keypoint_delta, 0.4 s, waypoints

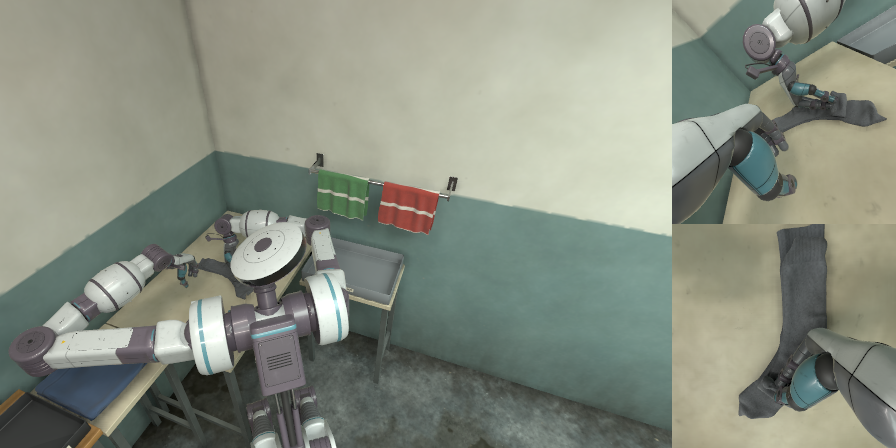R -456 1256 1284, 49 50 -72, -29 87 41, 0, tips 22 42 155, 29 63 155, 5 63 154. L -637 1172 1174, 0 100 0, -18 0 -98, 44, tips 22 -26 153, 30 -90 155, 6 -91 154. Base. Camera 2093, 0 59 80, 100 -1 0

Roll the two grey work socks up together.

R498492503503495496492521510t500491499i501519501m500518500 L500500500500501500499501501t499499500i500500500 B500500500
